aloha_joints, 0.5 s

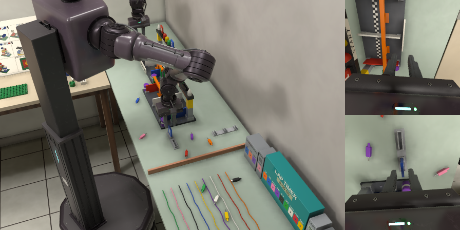R joints 76 61 -124 121 -51 -28 74, 284 -243 853, 0 0 -100, -93 38 0, 26. L joints 99 42 -124 78 -64 12 14, 550 308 972, 0 0 -100, -92 38 0, 25. Torso joints 845. Base. Camera -514 -1220 1963, 49 59 -64, 75 -66 -3
[1.732, 0.732, -2.158, 1.363, -1.122, 0.211, 0.249, 0.23, 1.323, 1.069, -2.156, 2.110, -0.892, -0.491, 1.291, 0.24, 0.845, 0.000, 0.000, 0.000]

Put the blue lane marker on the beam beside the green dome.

[1.732, 0.732, -2.158, 1.363, -1.122, 0.211, 0.249, 0.23, 1.273, 1.040, -2.164, 2.050, -0.831, -0.498, 1.250, 0.24, 0.845, 0.000, 0.000, 0.000]
